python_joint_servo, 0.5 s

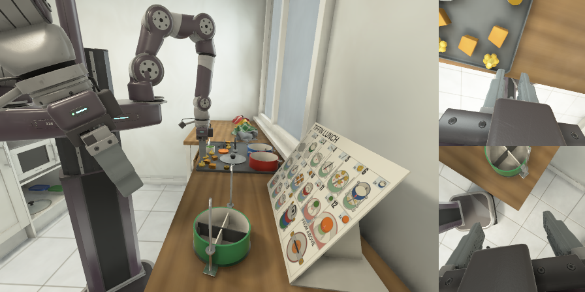R joints -13 31 21 85 31 44 -102, 484 -5 1120, -2 36 -93, 100 4 0, 94. L joints 82 19 57 112 -6 -7 -22, 92 400 954, 1 -1 -100, 81 -58 1, 24. Torso joints 871. Base. Camera 797 -52 1250, -75 58 -30, 61 79 1
right.servo_j([-0.234, 0.536, 0.371, 1.475, 0.542, 0.762, -1.776])
right.gripper.move(0.094)
left.servo_j([1.437, 0.328, 0.991, 1.951, -0.107, -0.124, -0.380])
left.gripper.move(0.024)
torso.move(0.871)
base.move(0.000, 0.000, 0.000)

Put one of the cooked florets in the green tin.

right.servo_j([-0.233, 0.535, 0.371, 1.476, 0.542, 0.761, -1.776])
left.servo_j([1.604, 0.366, 0.973, 1.888, -0.005, -0.085, -0.613])
